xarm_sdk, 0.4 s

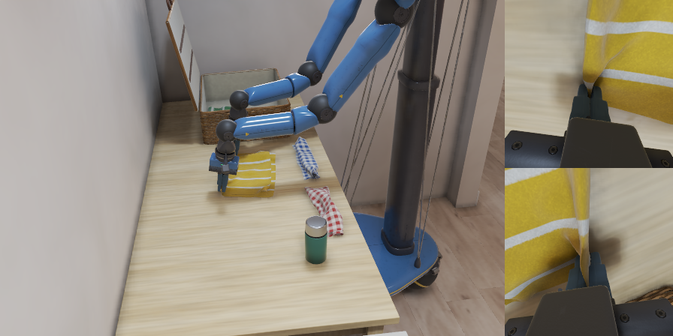R 591 -10 27, 17 -4 -98, 96 -21 17, 7. L 649 237 27, 17 -4 -99, -96 21 -17, 5. Base. Camera 618 1616 926, -5 -85 -52, -99 9 -6
right.set_servo_cartesian([591.3, -10.1, 26.9, 170.1, 0.3, 77.9])
right.set_gripper_position(64)
left.set_servo_cartesian([648.5, 236.8, 27.3, -170.3, 0.0, -102.2])
left.set_gripper_position(45)
base.move(0.0, 0.0, 0.0)

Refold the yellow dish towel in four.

right.set_servo_cartesian([591.9, -10.9, 27.1, 170.5, 0.0, 77.9])
right.set_gripper_position(511)
left.set_servo_cartesian([649.4, 237.2, 27.9, -170.4, 0.0, -102.2])
left.set_gripper_position(454)
base.move(0.1, 0.0, 0.0)
